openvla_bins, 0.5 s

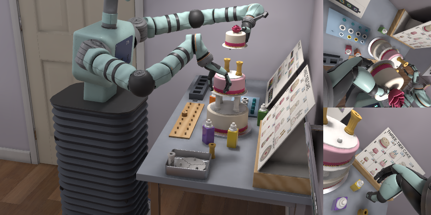R 221 -72 1641, 1 92 39, 97 8 -22, 37, tips 13 15 104, 18 64 105, 3 64 105. L 351 -317 1904, -57 27 -78, 3 -94 -35, 54, tips 13 -8 105, 18 -75 107, 3 -75 105. Base. Camera 813, 0 -92 -39

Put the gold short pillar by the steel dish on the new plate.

113 217 105 128 168 146 117 128 128 128 128 128 128 128 128 128 128 128 128 128 128 128 126 128 128 128 128 128 128 128 128 128 128 128 128
